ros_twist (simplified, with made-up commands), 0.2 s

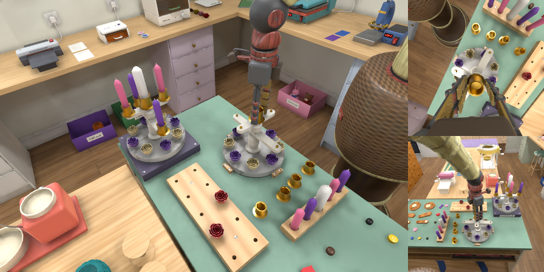R 499 247 185, 0 0 -100, 14 99 0, 46. Camera 468 812 639, 25 -67 -70, -96 -28 -7

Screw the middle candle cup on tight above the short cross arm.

twist: {linear: {x: -0.003, y: 0.000, z: 0.001}, angular: {x: -0.01, y: 0.01, z: -0.19}}
gripper: {position: 0.026}
